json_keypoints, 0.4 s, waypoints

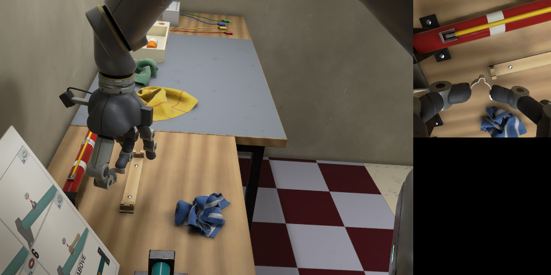R 639 -40 101, 2 0 -100, 14 -99 1, 24, tips 0 -26 158, 30 110 169, 0 21 160, -30 100 174. Base. Camera 235 560 586, 31 -82 -48, -91 -40 9
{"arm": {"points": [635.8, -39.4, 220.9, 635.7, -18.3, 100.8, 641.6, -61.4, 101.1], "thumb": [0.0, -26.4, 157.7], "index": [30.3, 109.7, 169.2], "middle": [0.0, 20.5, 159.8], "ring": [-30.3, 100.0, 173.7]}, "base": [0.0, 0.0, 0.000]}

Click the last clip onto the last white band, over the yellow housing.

{"arm": {"points": [688.7, -38.3, 242.8, 697.1, -26.0, 122.8, 683.8, -51.6, 122.7], "thumb": [0.0, -22.9, 156.5], "index": [30.3, 111.0, 168.5], "middle": [0.0, 16.1, 158.1], "ring": [-30.3, 100.4, 173.6]}, "base": [-0.1, 0.0, 0.000]}
